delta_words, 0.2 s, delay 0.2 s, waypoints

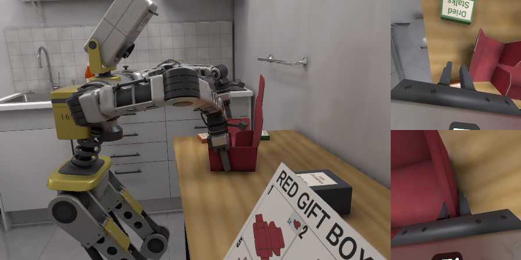R 92 408 1027, 20 98 -3, -13 0 -99, 15. L 140 330 1402, 21 98 -3, -13 0 -99, 20. Base. Camera 428, -1 26 97, 100 4 0

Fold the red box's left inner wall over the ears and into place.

R right 1 down 5 near 1 tipaway 0 L right 0 tipaway 0 B500500500
